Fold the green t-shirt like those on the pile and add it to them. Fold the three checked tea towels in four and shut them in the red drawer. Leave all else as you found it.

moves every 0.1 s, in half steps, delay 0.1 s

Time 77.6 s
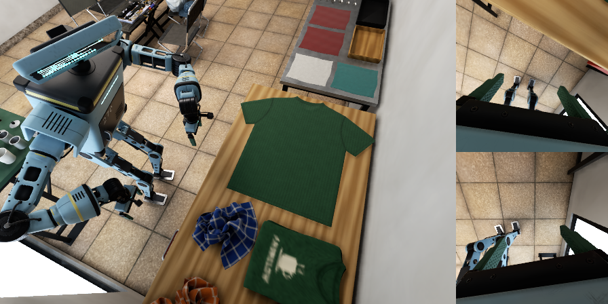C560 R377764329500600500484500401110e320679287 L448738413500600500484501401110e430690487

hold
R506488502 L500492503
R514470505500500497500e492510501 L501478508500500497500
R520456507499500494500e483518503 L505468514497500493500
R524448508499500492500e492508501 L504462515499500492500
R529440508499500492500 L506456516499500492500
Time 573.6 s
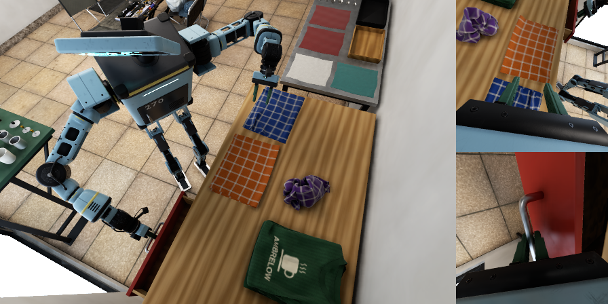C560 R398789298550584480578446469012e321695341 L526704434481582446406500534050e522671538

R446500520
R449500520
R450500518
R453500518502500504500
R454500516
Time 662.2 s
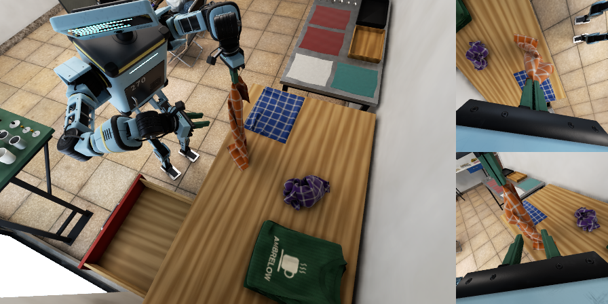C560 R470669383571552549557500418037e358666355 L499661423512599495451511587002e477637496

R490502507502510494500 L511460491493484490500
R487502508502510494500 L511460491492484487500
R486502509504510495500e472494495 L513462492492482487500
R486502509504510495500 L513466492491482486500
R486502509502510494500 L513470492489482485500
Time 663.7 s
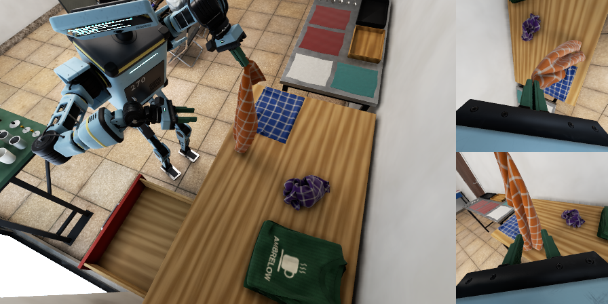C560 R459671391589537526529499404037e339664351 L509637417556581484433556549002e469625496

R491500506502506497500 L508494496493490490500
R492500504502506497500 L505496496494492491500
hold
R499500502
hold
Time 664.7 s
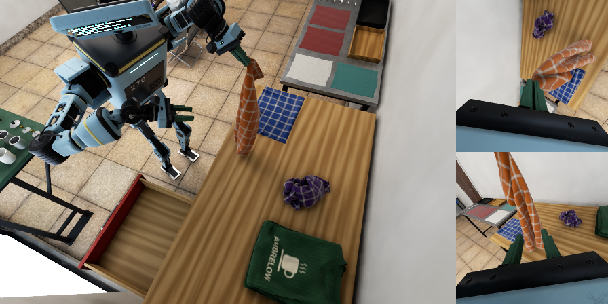C560 R457671392591534522524500403037e336664351 L511636416565575484435564540002e469624496

hold
hold
hold
hold
hold
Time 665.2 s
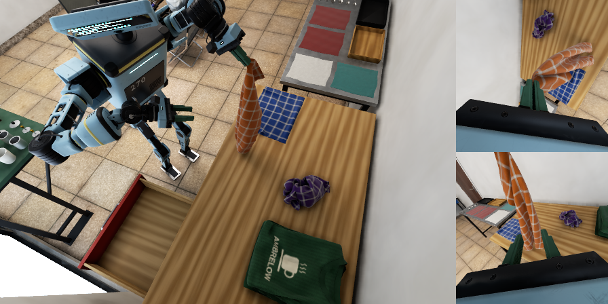C560 R457671392591534522524500403037e337664351 L511636416565575484435564540002e469624496

hold
hold
hold
hold
hold
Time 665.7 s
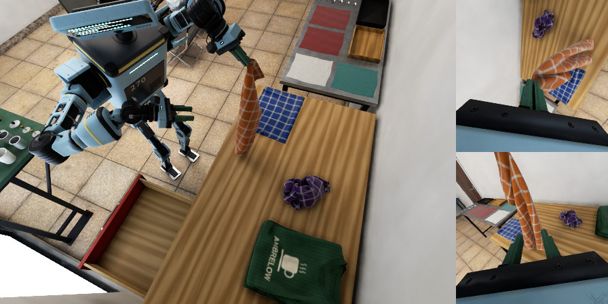C560 R457671392591534522524500403037e337664351 L511636416565575484435564540002e469624496

hold
hold
hold
hold
hold
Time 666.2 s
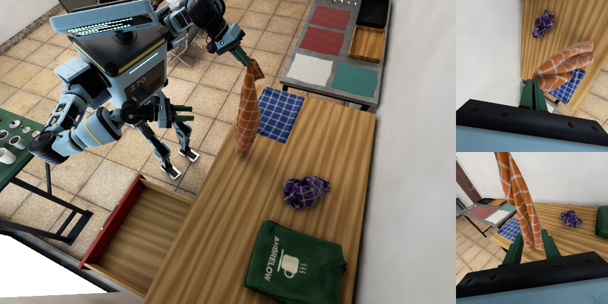C560 R457671392591534522524500403037e337664351 L511636416565575484435564540002e469624496

hold
hold
hold
hold
hold
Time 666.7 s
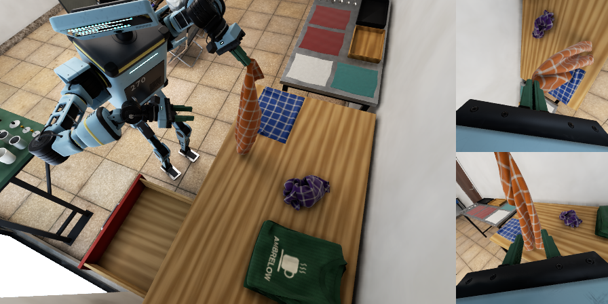C560 R457671392591534522524500403037e337664351 L511636416565575484435564540002e469624496

hold
hold
hold
hold
hold
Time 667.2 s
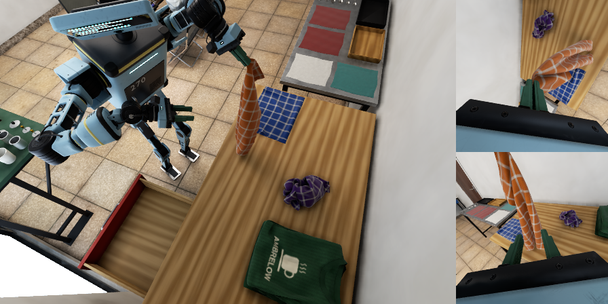C560 R457671392591534522524500403037e337664351 L511636416565575484435564540002e469624496

hold
hold
hold
R501500498 L499500502507508497500
R502498497 L498500503512516497500
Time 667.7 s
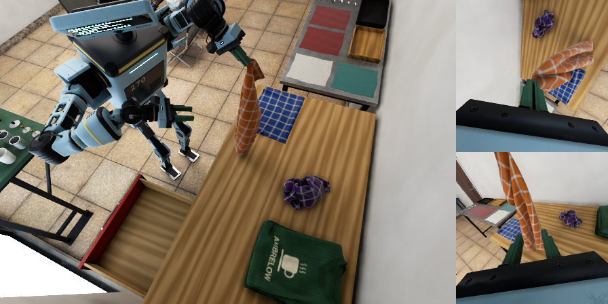C560 R457671392591534522524500403037e337664351 L511636416565575484435564540002e469624496

R504498498499498502500 L499498504515518496500
R504498498 L499498504518520496500e496492505
R504496495499498502500 L498500503518522496500
R504496495500496503500 L496498502518522496500
R505496496500496503500 L495498504519522494500
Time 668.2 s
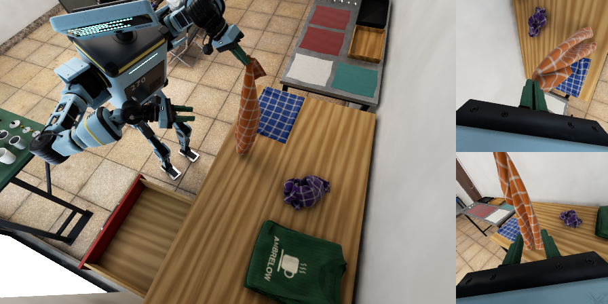C560 R458670391591535523525499403037e337664351 L511636417564575484446559560002e469623497

R504498495499496502500 L496500505521522495500
R504496495499496502500 L498500503521524495500
R505494494 L498498503521524495500
R506496495499496502500 L496498505521524495500
R505496496498496503500 L496498505521524495500
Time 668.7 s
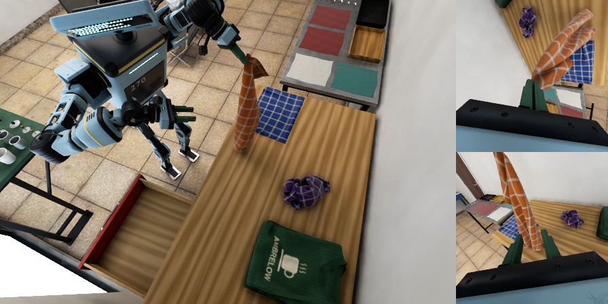C560 R459669390589537526528500404037e338663351 L510635418564575485464547581002e469623498

R506496495500496503500 L498500503521524495500
R506494495500496503500 L498500503521524495500
R505496494499496502500 L496500505521524495500
R505494494499496502500 L496498505522526494500e499492509
R506496495499496504500 L496498505522526494500
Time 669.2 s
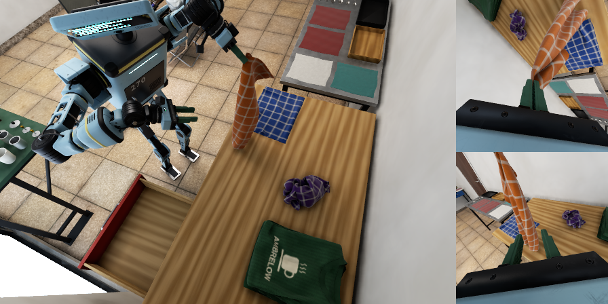C560 R461668388587539530532499405037e341663352 L509635420564575485487530594002e469622500

R506496495498496503500 L496498505521524495500
R506496495499496502500 L498500503521524495500
R505496494500496503500 L498500503521526495500
R505496494500496503500 L496498505521526495500
R506494495499496502500 L496498505521524495500
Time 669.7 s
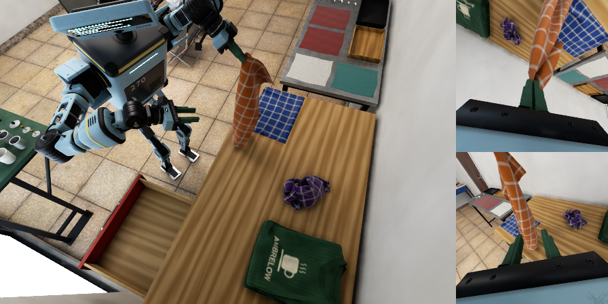C560 R462667387585542533536500407037e343663352 L508635421564575485512510599002e470621501

R506494495499496502500 L496500505521524495500
R506496495499496502500 L496500505521524495500
R505496494498496503500 L498498503521524495500
R504494495499496502500 L498498503521524495500
R504494495499496502500 L496498505519524494500e497492508
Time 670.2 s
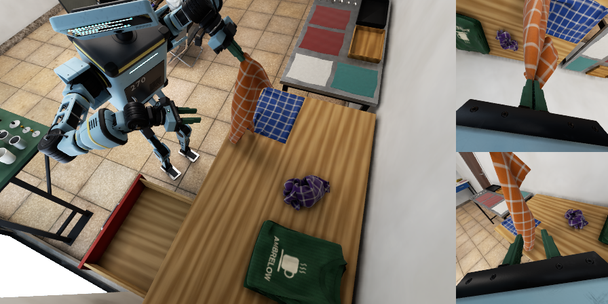C560 R464665385582544536540500408037e346663352 L507635422564575485534489593002e470621502

R505498496e506490502 L496500505519524494500
R505496496499498502500e506490502 L498500503519522494500
R504494495499496502500 L498498503518520496500
R504498495 L498500503520522497500
R504496495500498503500 L498498503518522496500
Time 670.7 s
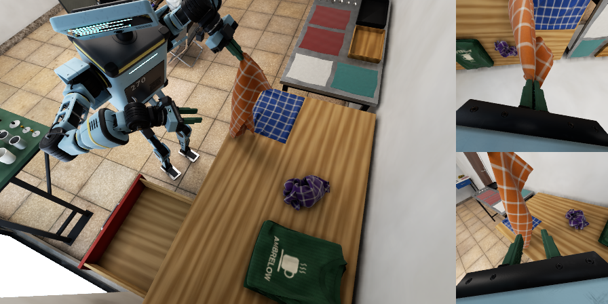C560 R465664384580546538543499410037e348662353 L506635423564575485553471580002e470620504

R502498497 L498500503516520494500
R504498498500498500500 L498498503515516496500
L498498503508510499500
R500500500 L500500500503504500500
hold
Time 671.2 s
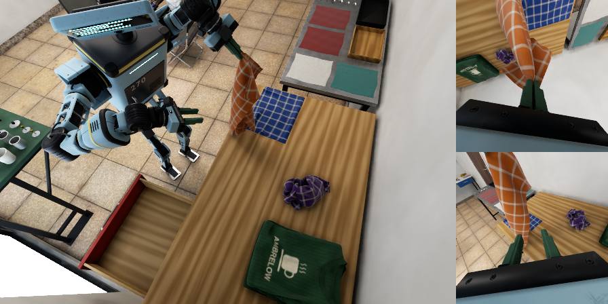C560 R466663383579547540545500411037e350662353 L506634424564575485564459565002e470619505

hold
hold
hold
hold
hold
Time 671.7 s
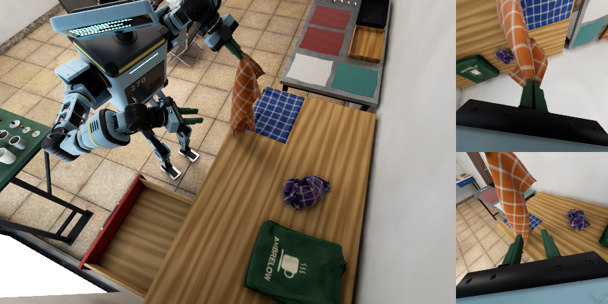C560 R466663383579547539545500411037e350662353 L506635424564575485564459565002e470619505

hold
hold
hold
hold
hold
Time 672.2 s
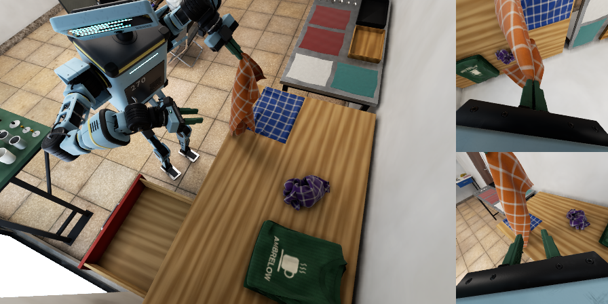C560 R466663383579547539545500411037e350662353 L506635424564575485564459565002e470620505

hold
hold
hold
hold
hold
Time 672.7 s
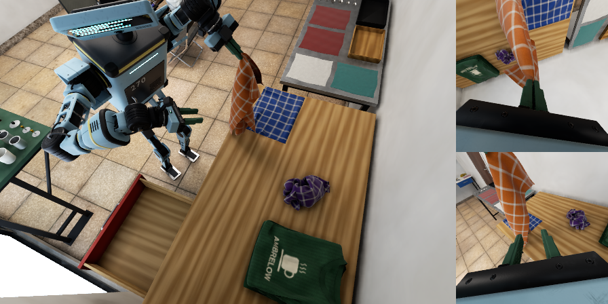C560 R466663383579547539545500411037e350662353 L506635424564575485564459565002e470620505

hold
hold
hold
hold
hold
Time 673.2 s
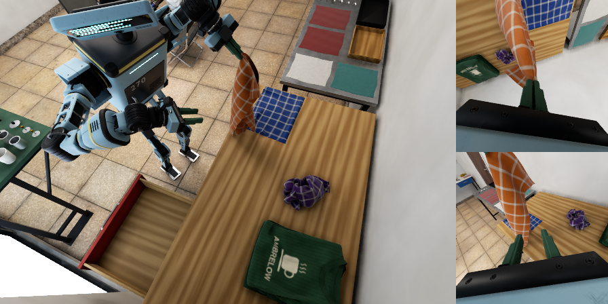C560 R466663383579547539545500411037e350662353 L506635424564575485564459565002e470620505

hold
hold
hold
hold
hold
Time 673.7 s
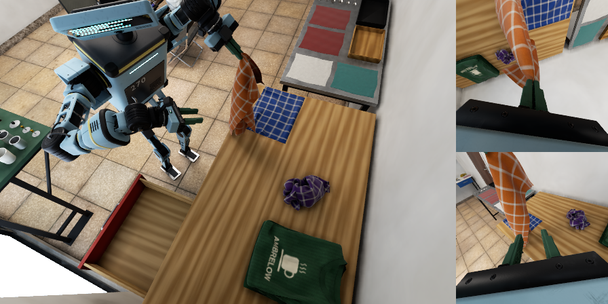C560 R466663383579547539545500411037e350662353 L506635424564575485564459565002e470620505

hold
hold
hold
hold
hold
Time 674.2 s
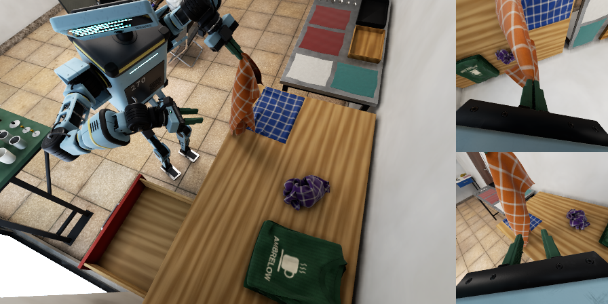C560 R466663383579547539545500411037e350662353 L506635424564575485564459565002e470620505

hold
hold
hold
hold
hold
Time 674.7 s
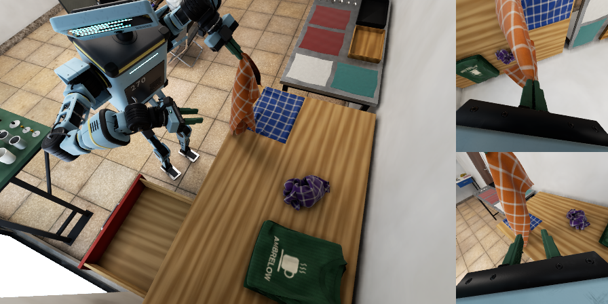C560 R466663383579547539545500411037e350662353 L506635424564575485564459565002e470620505

hold
hold
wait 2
L499500502
L495500504 B502500500
L491500506 B505500500
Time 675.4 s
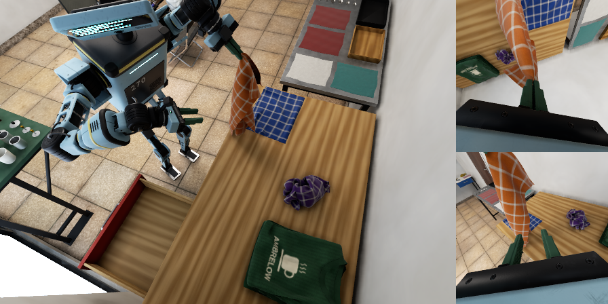C560 R466663383579547539545500411037e350662353 L506635424564575485564459565002e470620505

L490500507 B508500500
L487502511 B510500500
L482502514 B512500500
L478500516 B513500500
L478498516 B514500500
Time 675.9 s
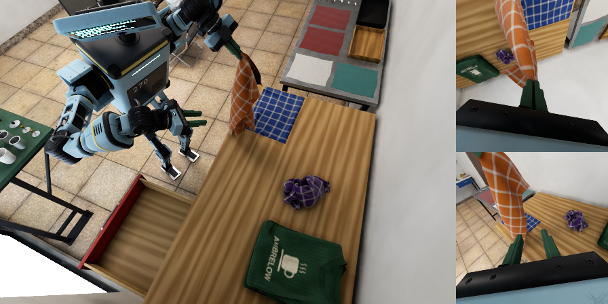C560 R470663380579547539545500411037e353662350 L506635424564575485564459565002e474619505

L477500515 B514500500
L477500515e497488518 B514500500
L478500516 B513500501
L481500516 B512500501
L485502511 B510500500
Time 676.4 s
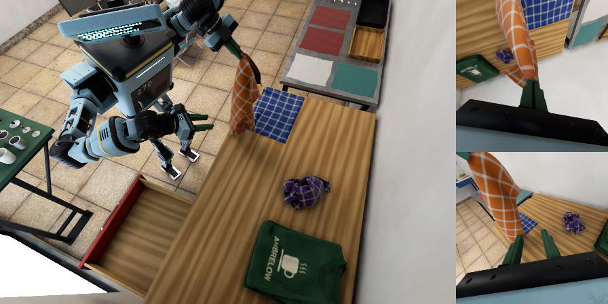C560 R476663375579547540545500411037e359661345 L506635424564575485564459565002e480616505

L490498507 B507500500
L491498506 B504500500
hold
hold
hold
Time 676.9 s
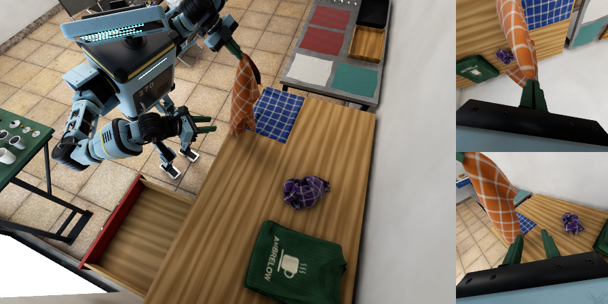C560 R478663374579547540545500411037e362661343 L506635424564575485564459565002e483616505

hold
hold
R511482508498496499500
R524464518494490498500
R532454523492486497500
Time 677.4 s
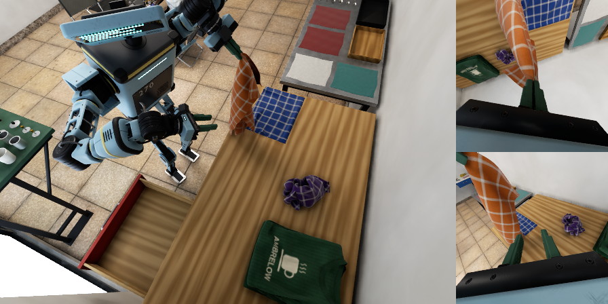C560 R480661375579546541547499412037e363661344 L506635424564575485564459565002e483616505

R537452524492486497500
R540456526490484497500
R542458530488482496503
R542466530489482495500e559476531
R542474530489480495500e557478534
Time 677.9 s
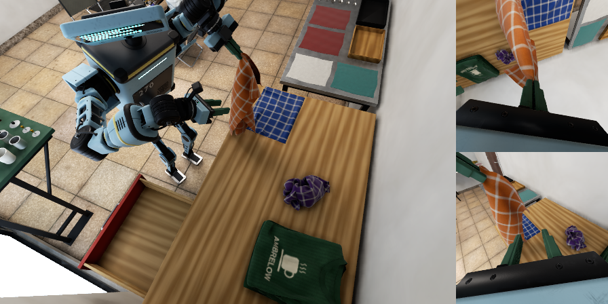C560 R490649383573549549560489421040e379655350 L506635424564575485564459565002e483616505

R542486530489480495500
R543492529489482495500
R540504526487484493500
R537510527490484490500
R534520525490484490500
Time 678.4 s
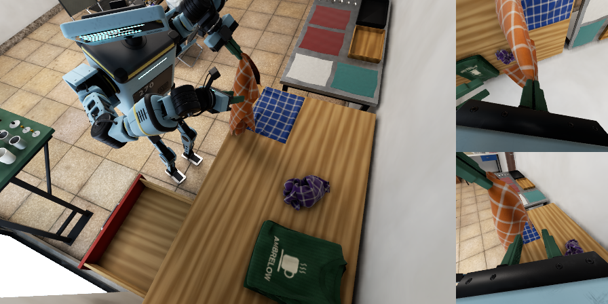C560 R502646391566550556572477435040e395652359 L506635424564575485564459565002e483616505

R530526519491486491500
R526526516493488493500
R519524514494490495500
R511514508495496496500
hold
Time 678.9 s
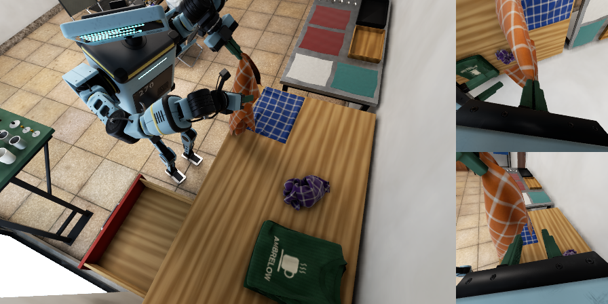C560 R509653395562550560578468446040e404655366 L506635424564575485564459565002e483616505

R498500499500500500500
hold
hold
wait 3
R499498502
hold
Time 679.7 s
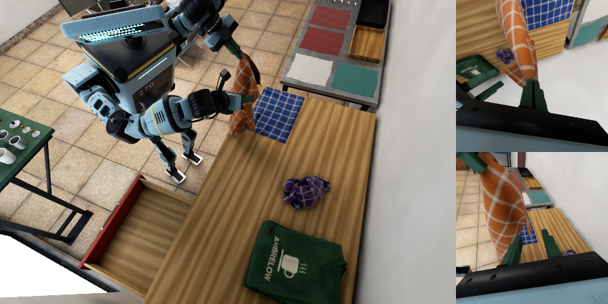C560 R509653395563550560578468446040e404656366 L506635424564575485564459565002e483616505

hold
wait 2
R505506506
R509512511
R514516515
R517516517500500500497
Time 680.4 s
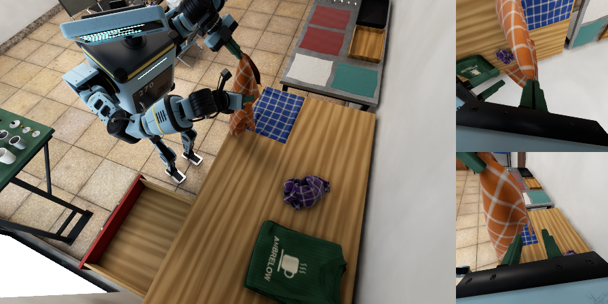C560 R510654397563550560578468446040e405656367 L506635424564575485564459565002e483616505

R518518520e512502511
R516520519e509502509
R516518519
R517518517
R514516515
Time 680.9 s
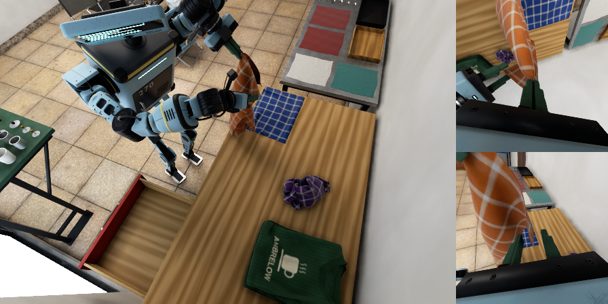C560 R515659402563550560578468446037e408658370 L506634424564575485564459565002e483616505

R511512513
R505506506
hold
hold
R500500500500500500490
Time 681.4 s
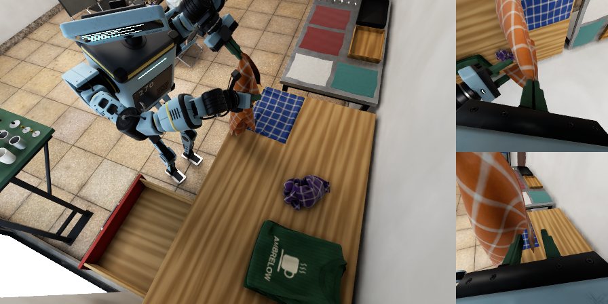C560 R517662405563550560578468446037e410659371 L506635424564575485564459565002e483616505

hold
hold
hold
R500500500500500500491
hold
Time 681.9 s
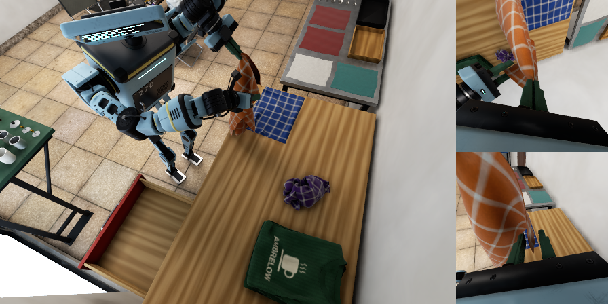C560 R517662405563550560578468446020e410659371 L506635424564575485564459565002e483616505

R500500500500500500492
hold
R500500500500500500490
hold
hold
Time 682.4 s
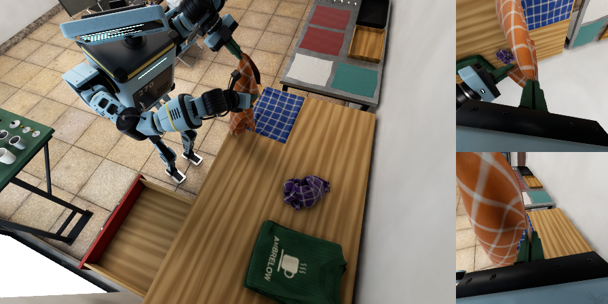C560 R517662405563550560578468446002e410659371 L506635424564575485564459565002e483616505

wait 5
R496490495496502499500 L500500500494494501500
R493480490493502500500 L500500500490488503500
R489474485492502501500 L498502499488486503500
R489476485489504502500 L500502497486484502500
R488472482486504502500 L500502497485482504500
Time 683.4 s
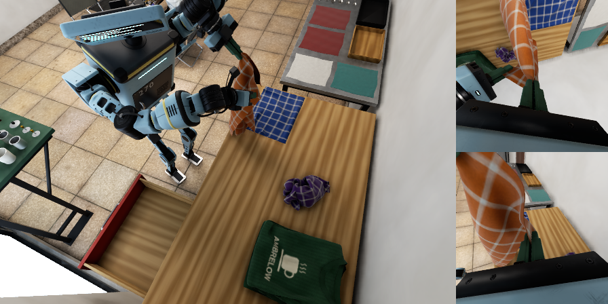C560 R516658403563553557577466446002e409656371 L506635424564575485559464572002e483616505

R487468483486504502500 L498504496485480504500
R486466482486506502500 L499504494482478504500
R486464482483506503500 L499504494481478506500
R484464481483504503500 L499504494479478505500
R483462483483504503500e487458508 L500504493479476505500
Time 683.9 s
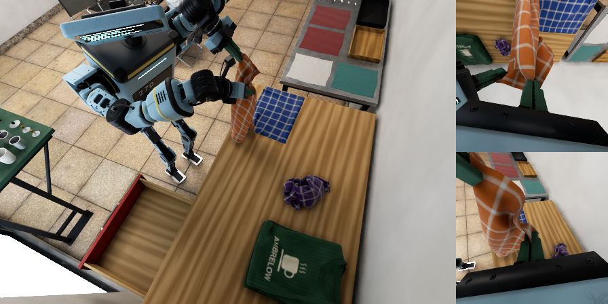C560 R512650398564561546575460448002e406647371 L505636423564575485545479587002e484617503

R484462481483506503500 L499506492479474505500
R483460483483506503500 L497506490479474505500
R482462484482504502500 L497504490476474505500
R483462486480504500500 L500504490476474505500e496498495
R483462486482502502500 L498506489479476505500
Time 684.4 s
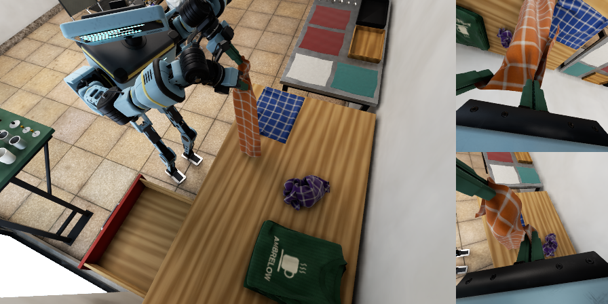C560 R507639393565569532574454451002e404637374 L505637420564575485523500597002e484618501

R482462487483500500500 L497506488479476505500
R482464487481500499500 L497508488478474506500
R483464486481502499500 L496508485478474506500
R484466488483502500500 L496508485479476505500
R484468491484500501500 L495508486480478503500
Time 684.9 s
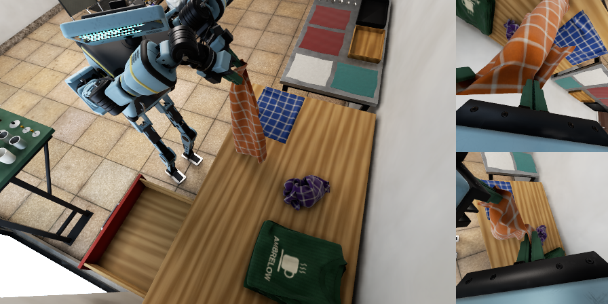C560 R502629389565574518573446459002e401629378 L504639417564575485498522598002e483619498

R484470491486500499500 L495508486482478504500
R485472489486500499500 L495508486484480506500
R487472491486500499500 L496508485485482504500
R486474492487502501500 L498510489485482504500
R486474492490502500500 L499510492489482505500
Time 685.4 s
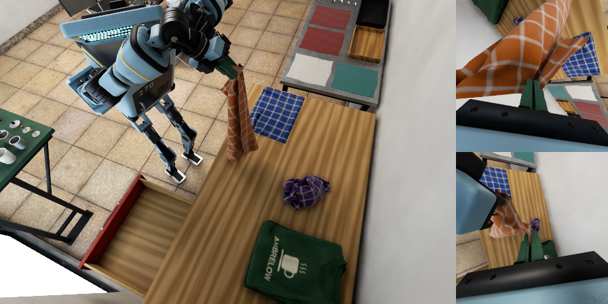C560 R499621387565576507574441468002e400623381 L502641412564575484479538590002e482620494

R489476492491500499500 L500512493492484504510
R491482491e489486505 L504514498
L505512504500496503522
L500502507e499494509
L497498510
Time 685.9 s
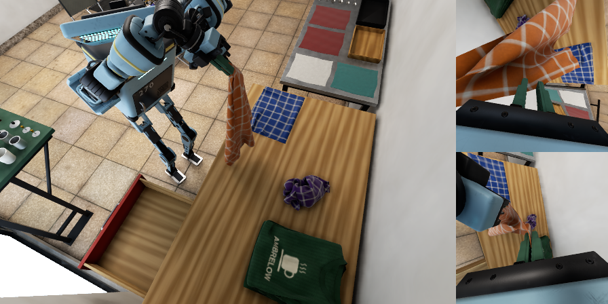C560 R496617386565576502573438471002e398620383 L502643411564575485469544585026e482621492

L499496509
hold
hold
hold
L493496517494494501503
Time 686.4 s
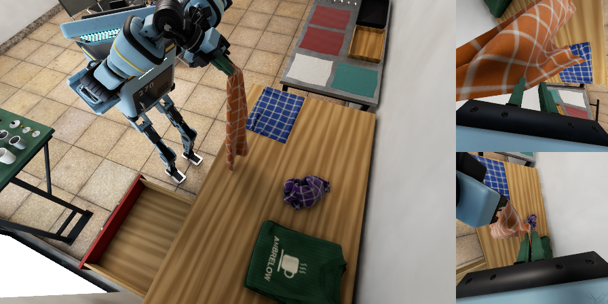C560 R496617386565576502573439471002e398620383 L502642412564575485469543585028e481620494

L487492535489488502506
L484488545488486503500
L485490548486484505500
L490494545484484508500
L496500539482484512500
